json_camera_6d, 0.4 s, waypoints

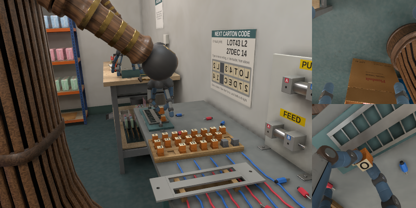R 27 19 1192, 4 96 28, 92 -14 36, 15, tips 0 -18 178, 116 0 176, 1 17 178, -116 0 177. L -201 -227 1610, 5 95 30, 93 7 -37, 195, tips 0 110 179, 110 0 179, 0 -110 179, -110 0 179. Base. Camera 1271, -5 -95 -30
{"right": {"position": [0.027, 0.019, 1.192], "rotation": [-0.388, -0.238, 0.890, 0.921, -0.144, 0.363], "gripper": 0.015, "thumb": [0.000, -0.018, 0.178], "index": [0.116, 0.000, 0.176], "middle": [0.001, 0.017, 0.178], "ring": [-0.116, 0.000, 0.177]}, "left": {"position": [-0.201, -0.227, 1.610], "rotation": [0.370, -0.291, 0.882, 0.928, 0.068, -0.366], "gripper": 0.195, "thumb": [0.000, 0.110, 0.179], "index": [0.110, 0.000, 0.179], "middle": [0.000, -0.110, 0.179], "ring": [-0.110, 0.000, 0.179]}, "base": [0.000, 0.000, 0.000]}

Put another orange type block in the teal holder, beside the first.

{"right": {"position": [0.029, 0.035, 1.197], "rotation": [-0.383, -0.252, 0.889, 0.923, -0.153, 0.354], "gripper": 0.000, "thumb": [0.000, -0.007, 0.172], "index": [0.116, 0.000, 0.176], "middle": [-0.002, 0.001, 0.169], "ring": [-0.115, 0.000, 0.177]}, "left": {"position": [-0.201, -0.227, 1.609], "rotation": [0.370, -0.292, 0.882, 0.928, 0.068, -0.366], "gripper": 0.195, "thumb": [0.000, 0.110, 0.179], "index": [0.110, 0.000, 0.179], "middle": [0.000, -0.110, 0.179], "ring": [-0.110, 0.000, 0.179]}, "base": [0.000, 0.000, 0.000]}
